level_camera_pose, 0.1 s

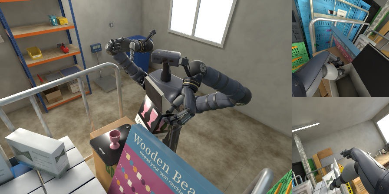R -111 305 755, -22 17 -96, -84 -53 10, 96, tips 15 -12 123, 21 106 124, 4 106 125, -13 106 122, -28 104 103. L 85 423 426, -74 63 -23, -38 -12 92, 0, tips 17 -40 124, 27 -51 125, 5 -52 124, -13 -52 122, -27 -51 109. Camera 2071, 1 60 80, 100 -1 0
R472576439478517404416447510096t500500500i500500500m500500500r500500500l500500500 L521606356426563477462488592000t500500500i500500500m500500500r500500500l500500500

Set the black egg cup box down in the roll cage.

R472576439477517404416447510096i501500500r501500500l499501500 L529614350433568470451491587000t501466482i493515493m500507496r501505498l500501500
